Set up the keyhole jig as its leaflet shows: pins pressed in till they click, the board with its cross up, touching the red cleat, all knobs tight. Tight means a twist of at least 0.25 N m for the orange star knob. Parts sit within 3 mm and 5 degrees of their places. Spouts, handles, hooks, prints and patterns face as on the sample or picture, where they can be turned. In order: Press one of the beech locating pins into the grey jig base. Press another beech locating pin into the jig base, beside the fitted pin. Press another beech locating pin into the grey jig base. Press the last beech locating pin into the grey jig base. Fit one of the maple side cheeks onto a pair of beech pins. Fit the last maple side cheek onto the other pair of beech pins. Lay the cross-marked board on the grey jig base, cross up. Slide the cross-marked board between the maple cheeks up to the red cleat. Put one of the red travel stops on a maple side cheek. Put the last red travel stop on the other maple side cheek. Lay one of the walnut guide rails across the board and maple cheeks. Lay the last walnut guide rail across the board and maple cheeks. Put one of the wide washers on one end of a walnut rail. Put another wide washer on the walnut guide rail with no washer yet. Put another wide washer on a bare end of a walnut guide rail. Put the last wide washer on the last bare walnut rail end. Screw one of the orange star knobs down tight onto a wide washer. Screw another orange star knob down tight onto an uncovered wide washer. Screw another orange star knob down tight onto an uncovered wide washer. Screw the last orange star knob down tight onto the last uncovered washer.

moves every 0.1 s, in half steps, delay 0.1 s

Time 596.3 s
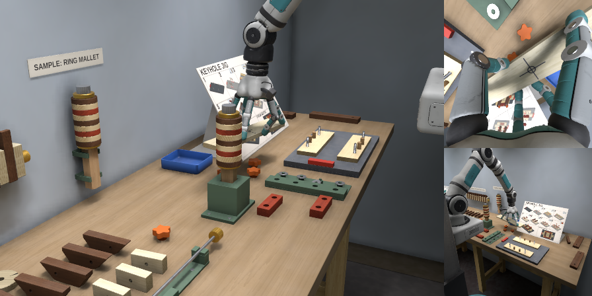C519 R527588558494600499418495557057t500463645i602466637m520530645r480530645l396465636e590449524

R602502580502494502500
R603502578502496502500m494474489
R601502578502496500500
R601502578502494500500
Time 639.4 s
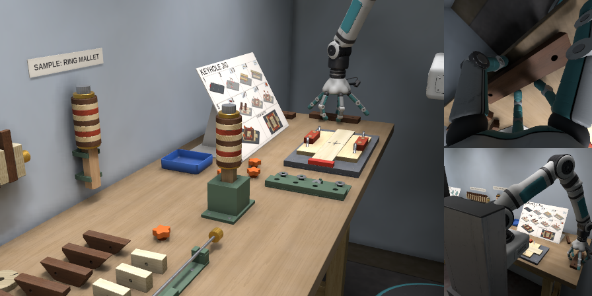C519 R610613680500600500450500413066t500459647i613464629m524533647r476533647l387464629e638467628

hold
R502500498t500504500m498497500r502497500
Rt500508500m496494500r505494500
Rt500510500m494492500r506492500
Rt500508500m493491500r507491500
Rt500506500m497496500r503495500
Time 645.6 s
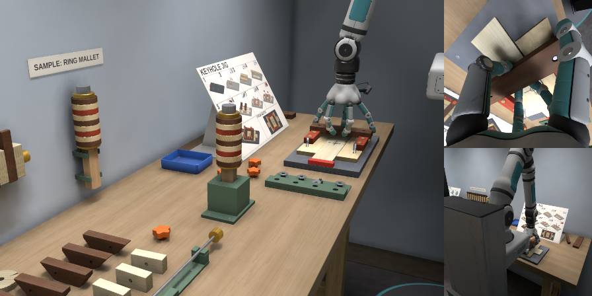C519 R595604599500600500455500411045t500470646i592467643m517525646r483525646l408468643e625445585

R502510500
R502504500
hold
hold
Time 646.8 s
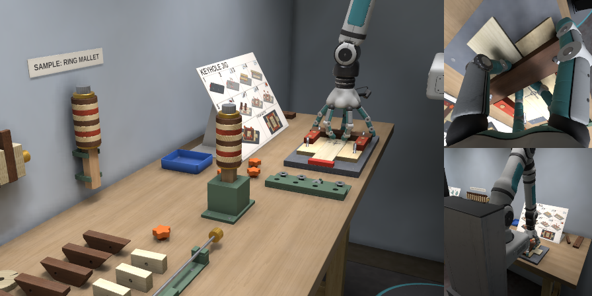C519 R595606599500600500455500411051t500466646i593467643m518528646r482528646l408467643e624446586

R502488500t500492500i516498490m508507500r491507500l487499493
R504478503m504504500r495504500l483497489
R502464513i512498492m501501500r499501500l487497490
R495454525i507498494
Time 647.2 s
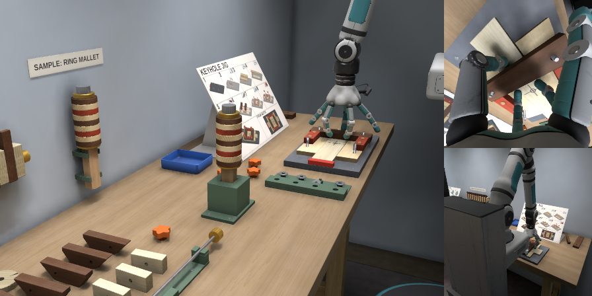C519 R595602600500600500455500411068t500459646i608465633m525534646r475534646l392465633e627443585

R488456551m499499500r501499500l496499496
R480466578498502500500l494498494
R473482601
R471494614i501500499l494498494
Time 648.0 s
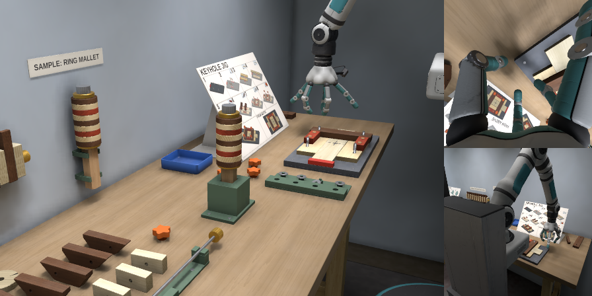C519 R583595640500600499454499411067t500458646i613464629m524533646r476533646l390465632e629450602

R470498618
R470498618502502500500
R466500616
R461500612
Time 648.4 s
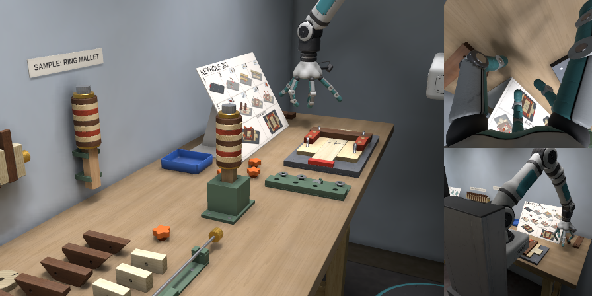C519 R576595666500600499453499412067t500458646i613464629m524533646r476533646l390464632e626460613

R450500606
R439500598502502500500
R432502584
R430504574
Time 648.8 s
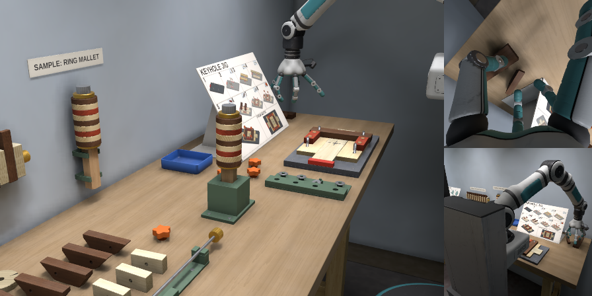C519 R563595687501600499452499412067t500458646i613464629m524533646r476533646l390464632e620478623

R437504561
R449506549
R465508534
R482510517
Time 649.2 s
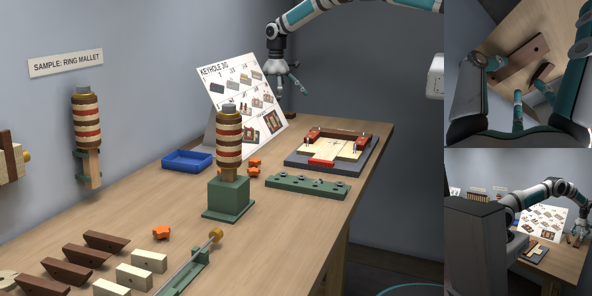C519 R552597698501600499452500412067t500458646i613464629m524533646r476533646l390464632e615497628

R495508505
R500504500
hold
hold
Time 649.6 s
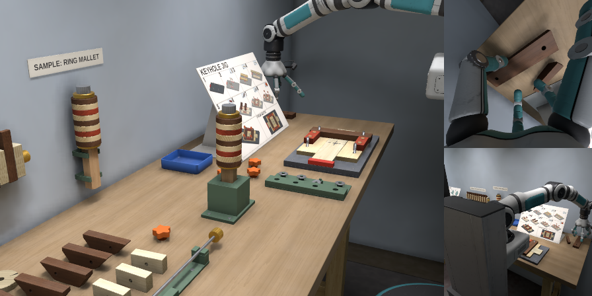C519 R551599698500600500452500412067t500458646i613464629m524533646r476533646l390464632e615499628

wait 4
R501498496
hold
hold
hold
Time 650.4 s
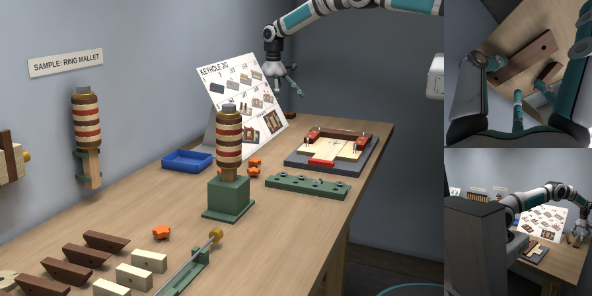C519 R551599698500600500452500412067t500458646i613464629m524533646r476533646l390464632e615499628

R502508498
R502522498
R500540498
R500548498
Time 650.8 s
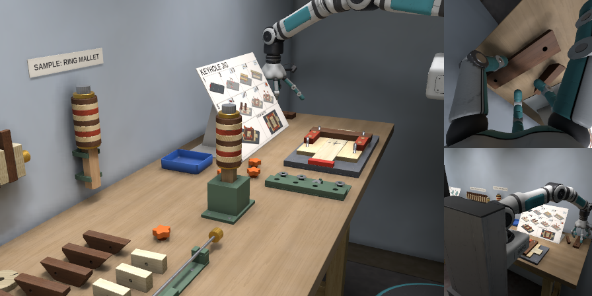C519 R551604698500600500452500412067t500458646i613464629m524533646r476533646l390464632e614503628

R501546496
R502536498
R502522498
R502512498
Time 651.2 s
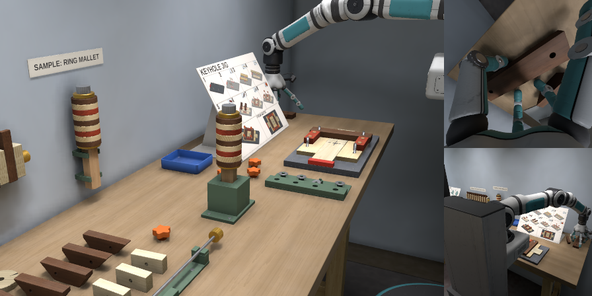C519 R551612698500600500452500412067t500458646i613464629m524533646r476533646l390464632e614509629

hold
hold
hold
R502500498t500502500m499498500r502498500l498499498
Rt500506500m497495500r504495500
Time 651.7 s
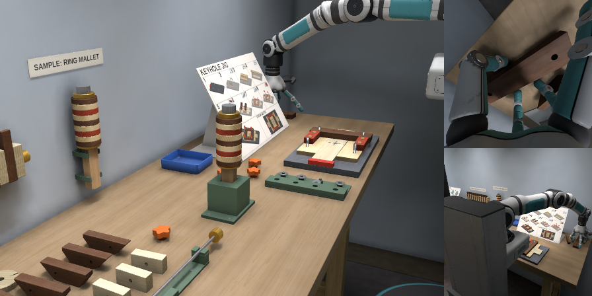C519 R551613698500600500452500412066t500458646i613464629m524533646r476533646l390464632e614510629

Rt500509500m495492500r506492500
Rt500510500m493491500r506491500l497499497
Rt500503500m499499500r500499500
Rt500507497i498500502m496495497r504495497l499499499
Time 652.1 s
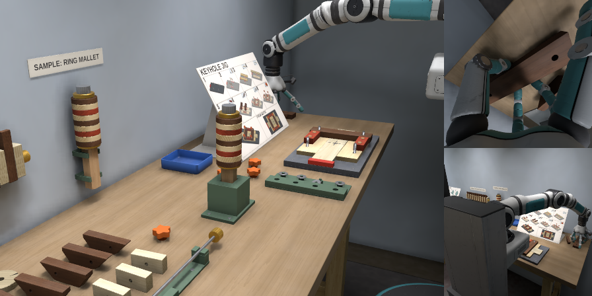C519 R551613698500600500452500412050t500467646i613464629m519527646r481526647l390464632e614510629

Rt500519490i496501503m491486492r510486492l501500501
Rt500529483i494502505m485478487r516478486l505501504
R502490498t500527484i494502505m487480488r514478487l507502506
R502480498500502500500t500528484i494502505m488478488l507502505
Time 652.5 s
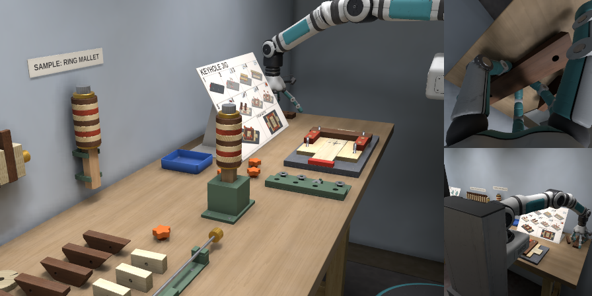C519 R551613698500600500452500412044t500469645i608465633m516525645r486525645l392465634e614509629

R503458496500504500500i494502505r509478489l506502505
R506440489500508500500i494502504m490478489r509477489l505502504
R518428471500520500500i494502504l506502504
R530430451500534500500i494502504m491478489l502501502
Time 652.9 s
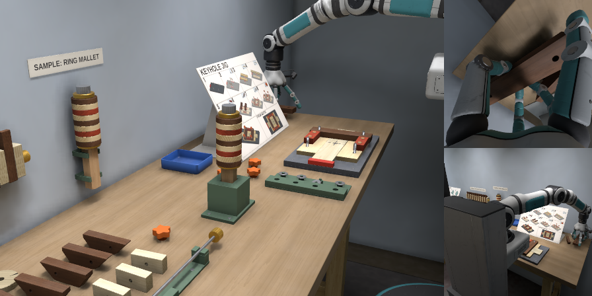C519 R551604697500600500448500415043t500470645i601467638m515525645r485525645l399467639e615496627

R542446433500550500500i493502504m491477488r508476488
R550464422500560500500l502501501
R555476411498570498500i494503504m492477488l502501501
R555478399498576498500i494503504
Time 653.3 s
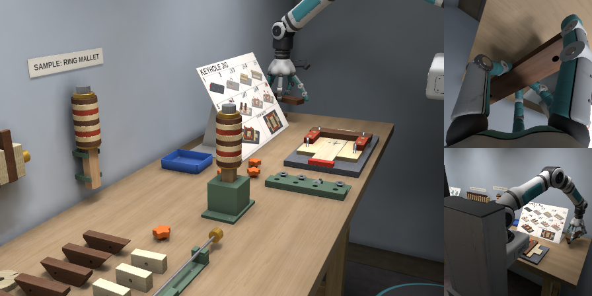C519 R561594682500600501419500441044t500470645i597467641m515525645r485525645l401466640e620472619

R549484388498580500500i494503503m492476488r508476488l504503503
R540488382498582500500
R529492379498584500500i495504503m493476488r507475488
R521496378498584500500
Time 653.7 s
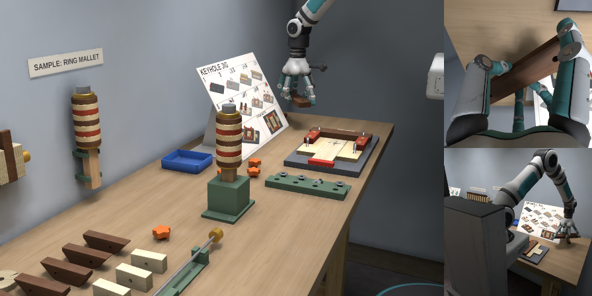C519 R570591658500600500400500497044t500470645i593468643m515525645r485525645l402466641e625456607

R517498375498584500500m494476488l502502502
R517498375498584498500
R517498377498584500500t500528484r506475488l501502501
R516498381498582500500m495475489l499502500
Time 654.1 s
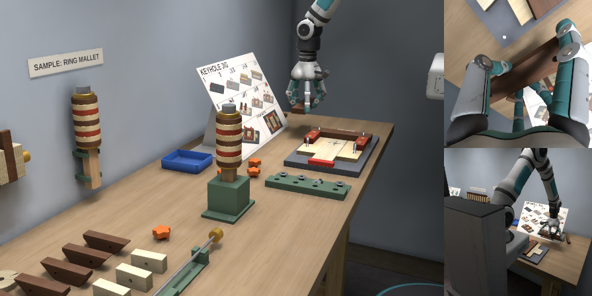C519 R573591632500600500417500556044t500470645i592468643m515525645r485525645l401466640e626448594

R516498383498580500500
R516498383498580500500
R515498385500580500500
R515498387500578500500m496475488r505475488
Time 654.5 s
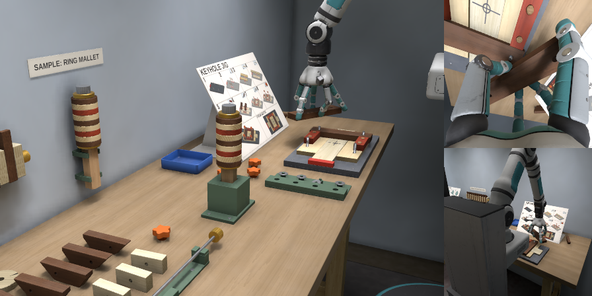C519 R577591606500600500463500593044t500470645i592468643m515525645r485525645l401466640e628443582

R515498387498576502500
R514498389498576502500
R515500397498572500500
R511502415498560500500t500529483m497475488r504475488
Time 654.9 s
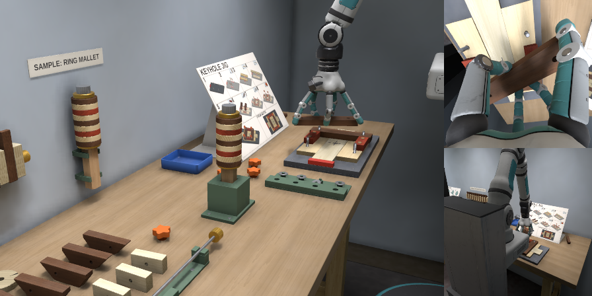C519 R579591585500600501512500599044t500469645i592468643m515525645r484525645l401466640e629440573

R509506436498544502500
R505510464498526502500
R505514487t500528485m498475489r503475489
R502514498500502500500
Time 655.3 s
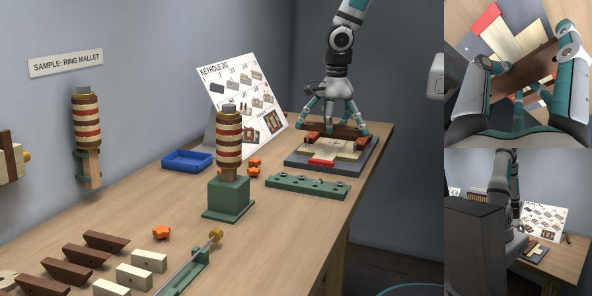C519 R581593570500600500544500590044t500469645i592468643m515525645r484525645l401466640e628440567

R502512500
R502508500t500530483m499475489r502475489
R502504500
hold
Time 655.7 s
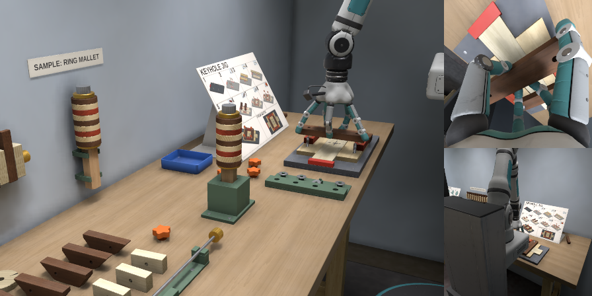C519 R581596570500600500545500589044t500469645i592468643m516525645r484524645l401466640e625442567

hold
Rt500529484m500474489
hold
R504498503
R503498505t500529483m501474489r501475489
hold
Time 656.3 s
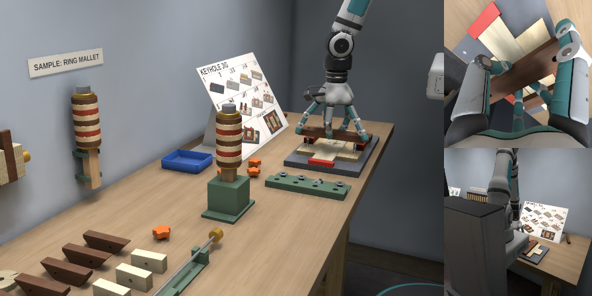C519 R581596570500600500545500589044t500469645i592467643m516525645r484524645l401466640e625442567

hold
hold
R502502500
R502506500498500500500t500529484m502474489r500475489
R502512500
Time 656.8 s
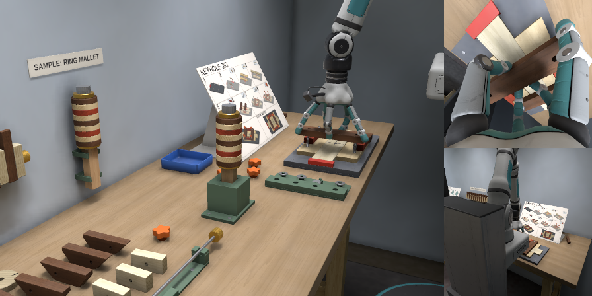C519 R581597570500600500545500589044t500469645i592467643m516525645r484524645l401466640e624442567

R502516500
R502514500
R502510500500498500500m503474489r499474489
hold
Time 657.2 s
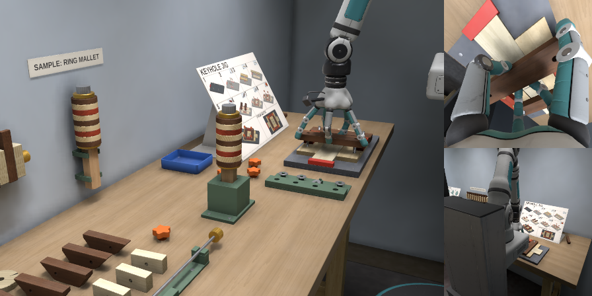C519 R581600570500600499544500590044t500469645i592467643m516524645r484524645l401466640e621444568

R504500501500500500500
hold
hold
R502504500t500528484i497504502m504474489r498475489
R502512500
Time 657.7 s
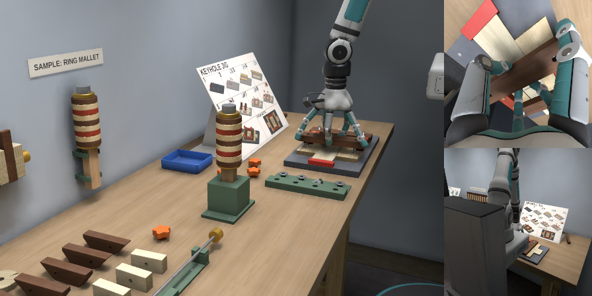C519 R581601570500600499544500590044t500469645i592467643m516524645r484524645l401466640e621445568

R502518500
R502522500
R504518501
R504510501m505474490r497474490
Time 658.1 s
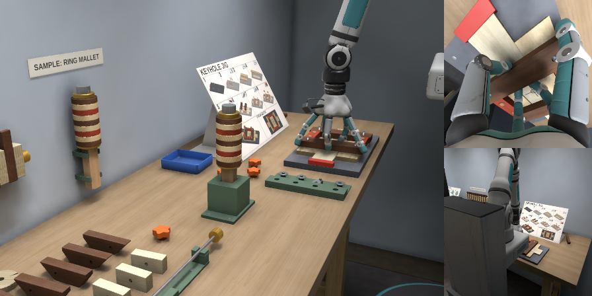C519 R581606570501600499544500590044t500469645i592467643m516524645r484524645l401466640e617448568

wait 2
Rt500515494i498502501m499488496r499487496l499501500
R502500500t500501500i500501500m499500500r501500500l500501500
Rt500499500i500501500m501500500r499500500l500501500
Ri500501500m501500500r499500500l501501501
